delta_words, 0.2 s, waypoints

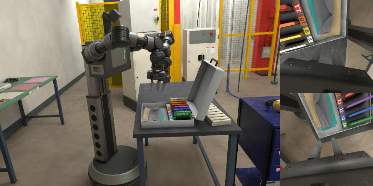R 74 407 1316, -11 99 6, 98 11 -17, 33. L 126 485 1565, -22 97 12, -87 -25 42, 32. Base. Camera 662, -2 31 95, 100 6 0

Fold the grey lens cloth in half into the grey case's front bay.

R left 7 down 44 away 14 ccw 5 tipleft 8 open 1 L left 26 down 18 near 23 tipaway 1 cw 2 tipleft 4 open 1 B500500500
